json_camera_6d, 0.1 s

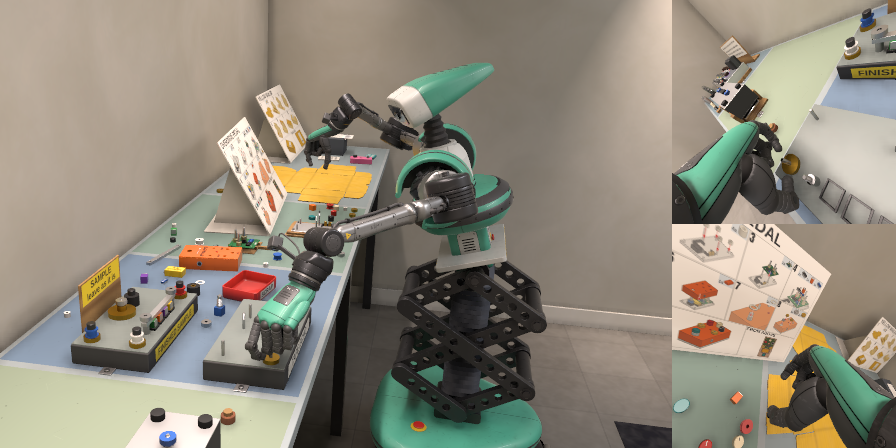R -60 -195 2141, -4 94 33, -84 -21 50, 27, tips 15 15 125, 16 72 126, 6 43 74, -10 40 66, -21 39 60. L -111 234 1176, -6 95 32, 63 -21 75, 22, tips 16 -20 107, 17 -73 108, 6 -43 68, -10 -41 59, -22 -41 53. Base. Camera 663, 5 -94 -33
{"right": {"position": [-0.060, -0.195, 2.141], "rotation": [-0.543, 0.257, -0.799, -0.839, -0.210, 0.502], "gripper": 0.027, "thumb": [0.015, 0.015, 0.125], "index": [0.016, 0.072, 0.126], "middle": [0.006, 0.043, 0.074], "ring": [-0.010, 0.040, 0.066], "little": [-0.021, 0.039, 0.060]}, "left": {"position": [-0.111, 0.234, 1.176], "rotation": [-0.777, -0.243, 0.581, 0.627, -0.211, 0.750], "gripper": 0.022, "thumb": [0.016, -0.020, 0.107], "index": [0.017, -0.073, 0.108], "middle": [0.006, -0.043, 0.068], "ring": [-0.010, -0.041, 0.059], "little": [-0.022, -0.041, 0.053]}, "base": [0.000, 0.000, 0.000]}

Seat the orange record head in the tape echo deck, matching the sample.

{"right": {"position": [-0.067, -0.140, 2.136], "rotation": [-0.691, 0.210, -0.692, -0.722, -0.255, 0.644], "gripper": 0.020, "thumb": [0.015, 0.021, 0.125], "index": [0.016, 0.068, 0.125], "middle": [0.006, 0.044, 0.075], "ring": [-0.010, 0.041, 0.066], "little": [-0.021, 0.039, 0.060]}, "left": {"position": [-0.107, 0.200, 1.171], "rotation": [-0.715, -0.264, 0.648, 0.697, -0.188, 0.692], "gripper": 0.023, "thumb": [0.016, -0.020, 0.107], "index": [0.016, -0.074, 0.108], "middle": [0.006, -0.044, 0.073], "ring": [-0.010, -0.041, 0.063], "little": [-0.021, -0.040, 0.055]}, "base": [0.000, 0.000, 0.000]}
